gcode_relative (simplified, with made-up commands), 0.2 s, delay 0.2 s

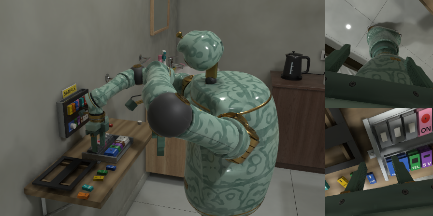R 475 -258 921, -1 0 -100, -48 -88 1, 51. L 278 122 1112, 0 0 -100, 0 -100 0, 110. Base. Camera 409 1041 1567, -14 -93 -35, -99 15 2

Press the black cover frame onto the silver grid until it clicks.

T1 G91 G1 X26.6 Y18.1 Z0.0 A0.1 B-0.2 C-19.8 S50.7
